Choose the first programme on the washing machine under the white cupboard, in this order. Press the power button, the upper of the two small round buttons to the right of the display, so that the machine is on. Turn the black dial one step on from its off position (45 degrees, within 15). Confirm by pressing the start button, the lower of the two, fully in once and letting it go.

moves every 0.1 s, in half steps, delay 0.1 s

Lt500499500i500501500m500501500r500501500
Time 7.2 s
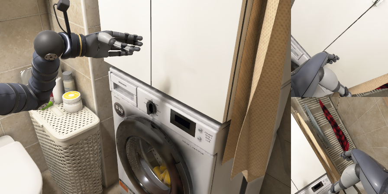C531 R488579309523521595592464485096t515488623i521606624m504606625r487607622l472604602e418636224 L493562430597514481483488402096t515512623i521394624m504394625r487393622l472396602e406614450

L508512497498498501500t500496501i500502501r500503500l500502501
L519530493499494503500t500485503i500507502m500505500r500505500l500504502
L534550486500492507500t500495501i500504501m500501500l500503502
L543566482498490508500t500492501i500506501m500502500r500505500l500503502e511488503
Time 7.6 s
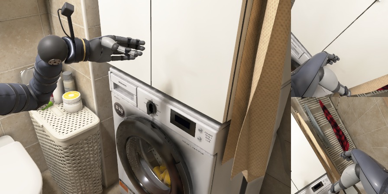C531 R488579309523521595592464485096t515488623i521606624m504606625r487607622l472604602e418636224 L496566429597515484486487402091t515504625i521399626m504397625r488397622l472399604e406614450

L548578479496488509500t500502499i500502499m500504500l500499500e521492499
L551584475496486509500t500493501i500503501m500503500r500505500l500504502e534502490
L552586474496486509500t501478501i500510502m500508501e546518479
L551588473497486511500t500501500i500501500m500501500r500503500l500504502e549534465
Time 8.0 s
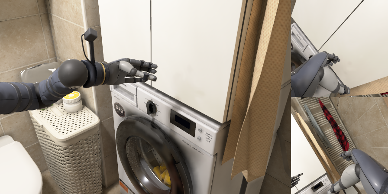C531 R488579309523521595592464485096t515488623i521606624m504606625r487607622l472604602e418636224 L506583425597522493497484401083t515499625i521403626m504400625r488402622l472402605e411613450

L551588473497486511500t500491500i500506500m500504500r500503500l500502501e548544456
L551586473497488511500t499509498i500495498m500503499r500504500l500502501e545544451
L552586474496488512500i500500499m500504500r500505500l500504501e542548443
L554586478496486509500t500504499i500500499m500505500r500505500l501504501e539558426
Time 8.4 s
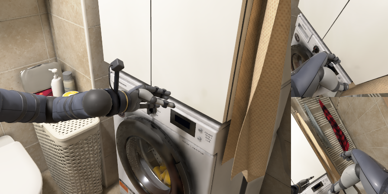C531 R488579309523521595592464485096t515488623i521606624m504606625r487607622l472604602e418636224 L518603419596529502508482402072t515493625i521407626m504405625r488406621l472405607e421622441

L557586478497484511500t500499499i500503499m500505500r500505500l500503501e538552424
L558584480496484512500t500496500i500504500m500505500r500504500l500503501e541534434
L558576487496486512500t500496500i500505500m500505500r500504500l500504501
L556568491497486511500t500496500i500506500m500505500r500504500l500504501
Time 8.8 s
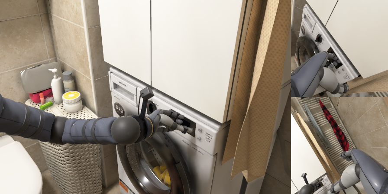C531 R488579309523521595592464485096t515488623i521606624m504606625r487607622l472604602e418636224 L530622415592538513521481404068t515494624i521410625m504411625r488412621l472410609e430632425

L547554496498488508500t500496500i500505500m500505500r500505500l500505500
L538538500497490507500t500496500i500505500m500505500l500503500
L523522502498494504500t501487499i500507500
Lt502475496i500514499m500507499
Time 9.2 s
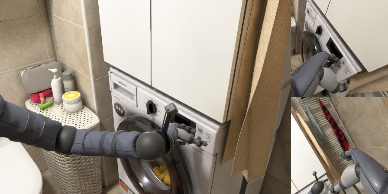C531 R488579309523521595592464485096t515488623i521606624m504606625r487607622l472604602e418636224 L540633415588543519530481407057t515489624i521417625m504417625r488417621l472416609e438634415

L500500500t500495500i500504500m500503500
Lt499509501i500496500m500499500
hold
L501500502
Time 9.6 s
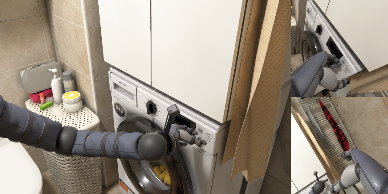C531 R488579309523521595592464485096t515488623i521606624m504606625r487607622l472604602e418636224 L540633415588543520530481407047t515483624i521421625m504419625r488418621l472415609e438634414

L505502508
L508502516
L511502517
L514502515e509490506
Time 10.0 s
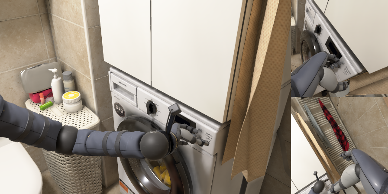C531 R488579309523521595592464485096t515488623i521606624m504606625r487607622l472604602e418636224 L542634417588543520530481407055t515488625i521418625m504418625r488418621l472415609e439633415

L515500512
L514500510
L513500509
Li502497501
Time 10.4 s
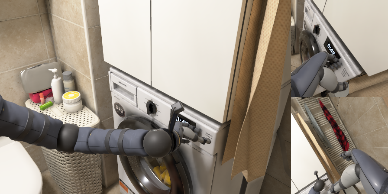C531 R487578309523521595592464485096t515488623i521606624m504606625r487607622l472604602e418636224 L543634419588544520531481407053t515488625i519421624m504418625r488418621l472415609e440632415

L511502507500502500500i502496501
Li503495502
L510502505i503494502
L501502497i503493501
L490502492t500498500i503496501m500502500r500502500l500502500
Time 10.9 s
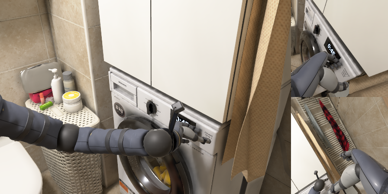C531 R487578309523521595592464485096t515488623i521606624m504606625r487607622l472604602e418636224 L543633419587544521532481407053t515488625i519421626m504418625r488418621l472415609e440632415

L478502495507498500500i502498500
L465500505515494502500t500497500i500502500m500503500r500503500l500503500e482512502
L452504521523490502500t501493499i499505499m500501500l500502500e467524500
L439508538527488505500t501480496i499512498m500505499r500504500l500504500e451532500
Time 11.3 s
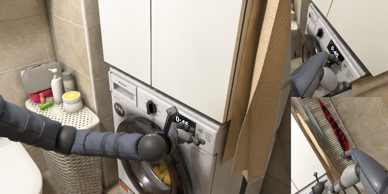C531 R488579309523521595592464485096t515488623i521606624m504606625r487607622l472604602e418636224 L537634419586543526534488407051t515486625i522419626m504420625r488420622l472418609e437634415

L433512551527488505500t500499500i500501500m500501500l500503500e440532507
L432512561525486503500t500490498i500507499m500505499r500504500l500504500e437526516
L433514566525486503500t499507502i500499501m500501501
L434514568525488503500t500498500i500503500r500504500l500504500e439506534
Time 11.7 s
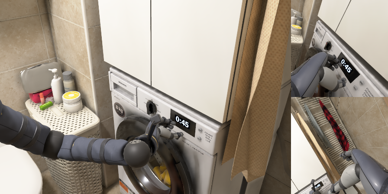C531 R488579309523521595592464485096t515488623i521606624m504606625r487607622l472604602e418636224 L523636432582539543543508410035t515475623i521427625m504424625r488424622l472422609e425640417

L436514571525488503500t501488498i500507499m500503500e439500534
L439514572524488504500t500499500i500503500m500505500r500504500l500504500e444494535
L442512574524488504500m500505500e446500522
L445514575525486503500t500501501i500501500m500501500r500504500l500503500e449502516
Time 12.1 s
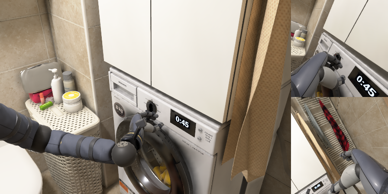C531 R488579309523521595592464485096t515488623i521606624m504606625r487607622l472604602e418636224 L509639448577531556550525417026t515471623i521431625m504428625r488428622l472426609e412640425

L453514567525486503500t500502501i500501500m500502500r500502500
L462508559525488503500t501496499i500503499
L474506545521490503500t501486497i500508499m500506499
L486504530517492504500t500499500i500499500m499500500
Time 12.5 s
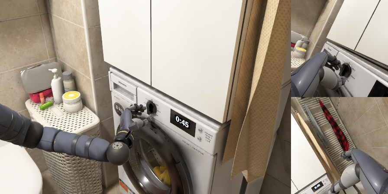C531 R488579309523521595592464485096t515488623i521606624m504606625r487607622l472604602e418636224 L499641463570521568556541428025t515472624i521433625m504430625r488431622l472429609e403639430

L500502523519494512500t499505501i500498501m500501500
L511502521524498520500
L515500517529500524500
L512500511529500524500
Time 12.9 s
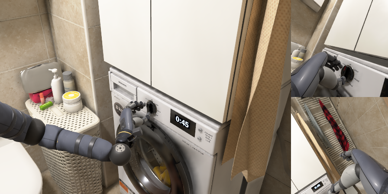C531 R488579309523521595592464485096t515488623i521606624m504606625r487607622l472604602e418636224 L499641468566517573553558438026t515473624i521432625m504432625r488431622l472429609e404637432

L506500506518500517500
L504500502506500506500
hold
L500500500
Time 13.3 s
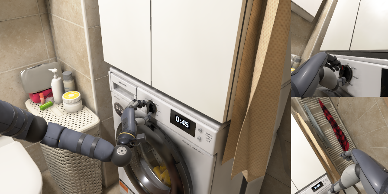C531 R488579309523521595592464485096t515488623i521606624m504606625r487607622l472604602e418636224 L501641469565515575547570446028t515475624i521432625m504432625r488431622l472429609e405636433

L500500500501500502500
L500500500511500510500t500500501
L500500500523500518500
L500502500529500524500e499484517
L500502500530500526500t499500500
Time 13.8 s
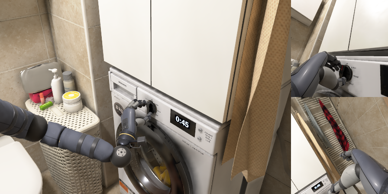C531 R488579309523521595592464485096t515488623i521606624m504606625r487607622l472604602e418636224 L501641469564513576542577452028t516475625i521431626m504432625r488431622l472429609e405635434

L500500500530500526500
L500500500529500527500
L501500502529500527500t497499499
L500500500530500526500
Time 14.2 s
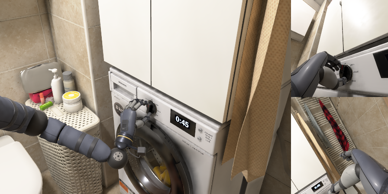C531 R488579309523521595592464485096t515488623i521606624m504606625r487607622l472604602e418636224 L501641469562508578525592471029t517476625i521431626m504432625r488431622l472429609e404631438

L500500500529500524500t497499499i500502499
L500502500529500524500
L500500500530500526500t497498499
L500500500528500525500
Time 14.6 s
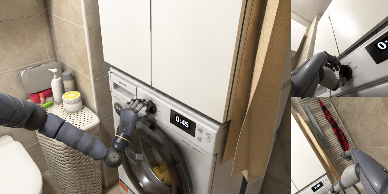C531 R488579309523521595592464485096t515488623i521606624m504606625r487607622l472604602e418636224 L501641469560502580507600493029t516476624i521431625m504432625r488431622l472429609e403628441

L498500501517502515500t499497500r500505500l500505500
L498500501506502506500t501493499i500502500m500502500
Lt500489498i500505499m500503499
Lt500488497i500506499
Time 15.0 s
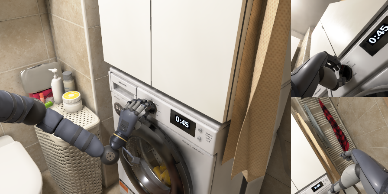C531 R488579309523521595592464485096t515488623i521606624m504606625r487607622l472604602e418636224 L501641469561498579494600506027t516474624i521431625m504432625r488434622l472432609e402625444

Lt499490498r500502500l501502500
Lt498494498i500504499
L499496498t498497500i500503500m500500501
Lt498498500i500502500m500499501
Lt498498500i500501500
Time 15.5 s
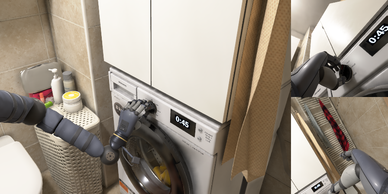C531 R488579309523521595592464485096t515488623i521606624m504606625r487607622l472604602e418636224 L501641469561499579495600506024t516473624i521432625m504434624r488437622l473435609e402625444

Lt497498499
Lt498498499m500499500
L498498501
L496498498498500497500t499499500i501500500
L487498491490498492500t500499500i500499500m500501500
L484498482485498491500t500502500i500498500m500498500r500498500l500498500
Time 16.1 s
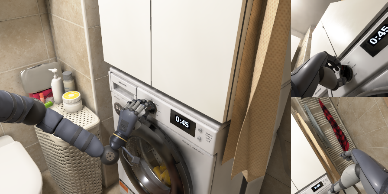C531 R488579309523521595592464485096t515488623i521606624m504606625r487607622l472604602e418636224 L500641469561499579496600504027t516475624i521432625m504433625r488437621l473435609e402625444

L491500475483496496500t500503500i499496500m500497500r500496500l500496500
L505502464483494499500t499506500i500494500m500493500r500489500l500489500
L520506445478492502500t499506500m500493500r500489500l500489500
L533508428475492502500t499506500i500495500m500493500r500490500l500490500e529536460
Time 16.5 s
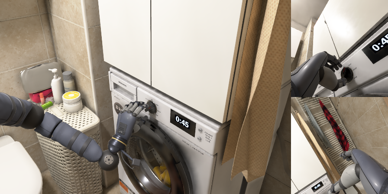C531 R488579309523521595592464485096t515488623i521606624m504606625r487607622l472604602e418636224 L499641462558508581500600491036t516479624i521427625m504429625r488430622l473428609e401628442

L546510419475492502500i500496500m500495500r500494500l500494500e545542448
L552514418478492502500t500505500i500495500m500495500r500494500l500494500
L556516420478492502500t500504500i500496500m500496500
L560514422478494502500t500506500i500495500m500495500r500495500l500495500
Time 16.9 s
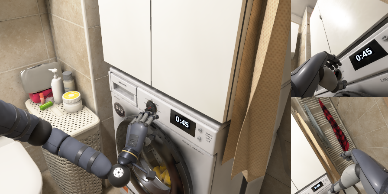C531 R488579309523521595592464485096t515488623i521606624m504606625r487607622l472604602e418636224 L509645445552524582499596473048t515485624i521422625m504421625r488421622l473419609e410637431

L562512426479494501500t500504500
L565512426479494501500t500505500i500495500m500495500r500495500
L567512430478494502500l500498500
L567512437476492503500l500497500
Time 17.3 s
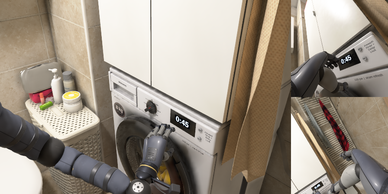C531 R488579309523521595592464485096t515488623i521606624m504606625r487607622l472604602e418636224 L523648428548537580500591457058t515490624i521416625m504416625r488416622l473415609e424643413

L564508448478492502500
L555504463479494501500l500499500
L539502480482496502500
L524500492488498500500
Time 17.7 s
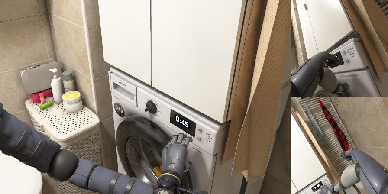C531 R488579309523521595592464485096t515488623i521606624m504606625r487607622l472604602e418636224 L536650418543550575502583444061t515491624i521415625m504415625r488414622l472412609e438641396

L511500498494498501500
L502500499
L497500499500500500500
L498500501
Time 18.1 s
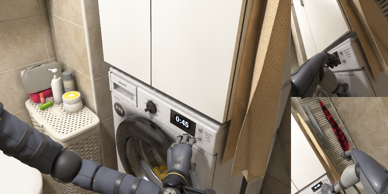C531 R488579309523521595592464485096t515488623i521606624m504606625r487607622l472604602e418636224 L538650417541554573502580440061t515491624i521415625m504415625r488414622l472412609e442639393

L502500503
L509500506
L512498511
L515498512
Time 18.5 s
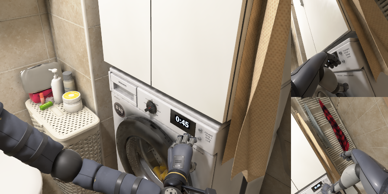C531 R488579309523521595592464485096t515488623i521606624m504606625r487607622l472604602e418636224 L539651418541554573502580440061t515491624i521415625m504415625r488414622l472412609e442639393

L515500512
L514500510
L511500510
Li502498500
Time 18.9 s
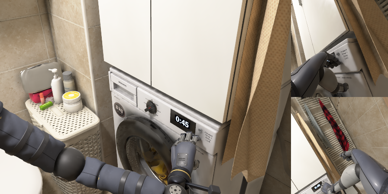C531 R488578309523521595592464485096t515488623i521606624m504606625r487607622l472604602e418636224 L541650420542553574502580441061t515491624i519417625m504415625r488414622l472412609e444637393

hold
Li503496501
Li503495501
L502504503t500504500i504491501m500496500r500496500l500498499
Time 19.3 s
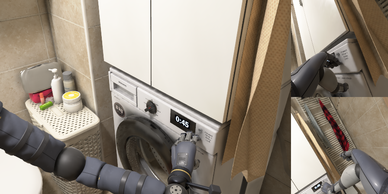C531 R488578309523521595592464485096t515488623i521606624m504606625r487607622l472604602e418636224 L541650420542553574503581441060t515492624i519417625m504415625r488414622l472412609e445637393

L490502495i504490500
L475498483t500504500i504489500m500496500r500496500l500496499
L459492472t500505500i502489499m500496500r500496500l500495499e471520514
L449490464t500505500i500494499m500495500r500495500l500495498
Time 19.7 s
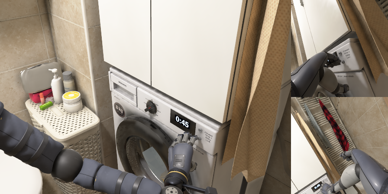C531 R488579309523521595592464485096t515488623i521606624m504606625r487607622l472604602e418636224 L538650418542554574502580440071t515495624i523407626m504411625r488410622l472408608e442639393

L443486462t500506500i498498500m500494500r500494500l500496498
L441484462t500505500i498500500m500495500r500495500l500495498
L439482463t500506500i498498500m500494500r500494500l499493497
L442480463t500505500i499497500e455526485
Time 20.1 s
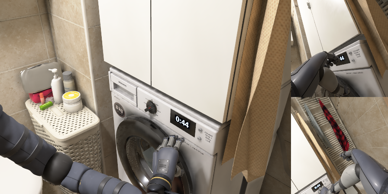C531 R488579309523521595592464485096t515488623i521606624m504606625r487607622l472604602e418636224 L525647409542554573502580440083t515502624i522403625m504404625r488403622l473405607e434644396

L447480467t500506499i500495500m500494500r500494500l500495497e458524482
L450482473i500496500e462522481
L457484477t500506499i500495499m500494500r500494500l500495497e471516488
L467488481
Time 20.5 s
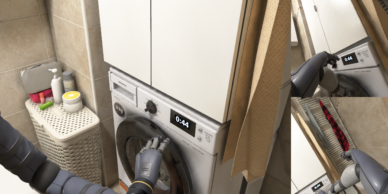C531 R488579309523521595592464485096t515488623i521606624m504606625r487607622l472604602e418636224 L513642403542554573502580440096t515509624i521397625m504398625r488397622l473401605e425649393

L475490487m500497500
L482492490
hold
hold
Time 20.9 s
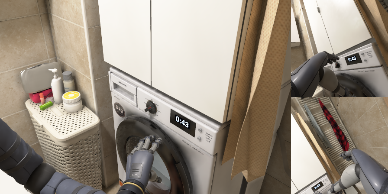C531 R488579309523521595592464485096t515488623i521606624m504606625r487607622l472604602e418636224 L508640400542554573502580440096t515513623i521395624m504394625r487393622l472398603e422651392

L500500500
hold
hold
hold
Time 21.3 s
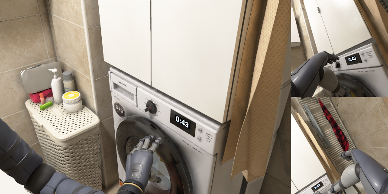C531 R488579309523521595592464485096t515488623i521606624m504606625r487607622l472604602e418636224 L508640400542554573502580440096t515513623i521395624m504394625r487393622l472398603e422651392

L500502500
hold
L500502500
hold
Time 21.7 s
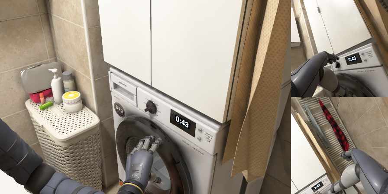C531 R488579309523521595592464485096t515488623i521606624m504606625r487607622l472604602e418636224 L508641400542554573502580440096t515513623i521395624m504394625r487393622l472398603e422651392

hold
hold
hold
hold
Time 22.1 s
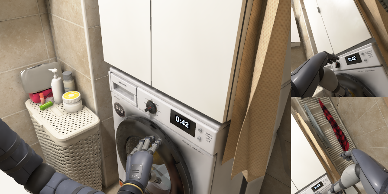C531 R488579309523521595592464485096t515488623i521606624m504606625r487607622l472604602e418636224 L508641400542554573502580440096t515513623i521395624m504394625r487393622l472398603e422651392

hold
hold
hold
hold
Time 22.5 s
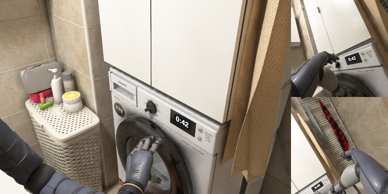C531 R488579309523521595592464485096t515488623i521606624m504606625r487607622l472604602e418636224 L508641400542554573502580440096t515513623i521395624m504394625r487393622l472398603e422651392

hold
hold
hold
hold
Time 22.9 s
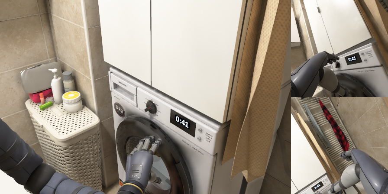C531 R488579309523521595592464485096t515488623i521606624m504606625r487607622l472604602e418636224 L508641400542554573502580440096t515513623i521395624m504394625r487393622l472398603e422651392

hold
hold
hold
hold
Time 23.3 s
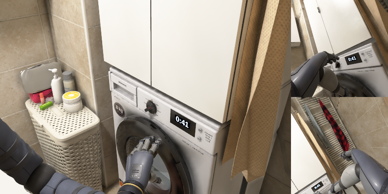C531 R488579309523521595592464485096t515488623i521606624m504606625r487607622l472604602e418636224 L508641400542554573502580440096t515513623i521395624m504394625r487393622l472398603e422651392

done
